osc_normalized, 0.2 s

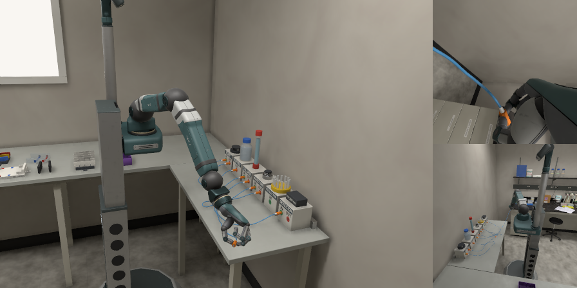R 238 -728 195, -36 -54 -76, 83 -56 0, 2, tips 18 34 106, 18 58 108, 6 45 62. Camera -189 -1581 897, 35 87 -34, 93 -36 4

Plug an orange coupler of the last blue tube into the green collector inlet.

[0.016, -0.026, 0.179, 0.000, 0.000, 0.000, 1.00, 0.000, 0.000, 0.000, 0.000, 0.000, 0.000, 0.000, 0.000, 0.000]
